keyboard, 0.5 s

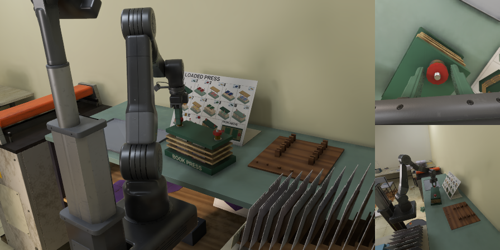R -75 605 1515, 0 100 0, 13 0 99, 45. Base. Camera 760, -3 39 92, 100 7 0

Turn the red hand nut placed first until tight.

> q55
